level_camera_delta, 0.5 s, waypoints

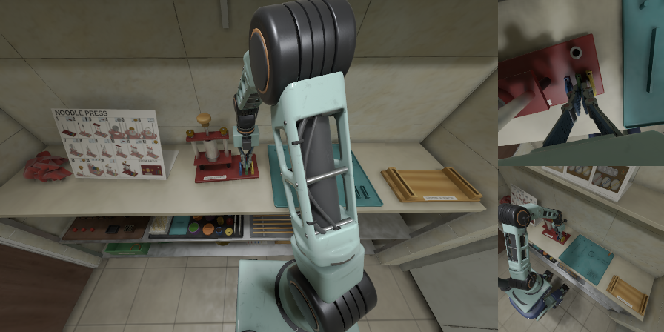R -12 550 492, 0 100 0, 100 0 10, 4. Base. Camera 615, 0 76 65, 100 0 0

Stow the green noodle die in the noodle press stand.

R500500500500500500515 B500500500
